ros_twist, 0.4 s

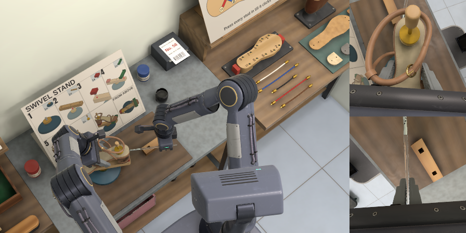R 441 -185 914, 0 -1 -100, 87 -49 1, 5. L 528 11 926, -22 -45 -86, -90 44 0, 51. Base. Camera -161 325 2590, 35 -32 -88, -62 -78 4

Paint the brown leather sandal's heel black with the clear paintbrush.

right_twist: {linear: {x: -0.129, y: 0.105, z: -0.004}, angular: {x: -0.01, y: -0.01, z: -1.09}}
right_gripper: {position: 0.000}
left_twist: {linear: {x: 0.000, y: 0.000, z: 0.000}, angular: {x: 0.00, y: 0.00, z: 0.00}}
left_gripper: {position: 0.033}
cmd_vel: {linear: {x: 0.000, y: 0.000}, angular: {z: 0.000}}
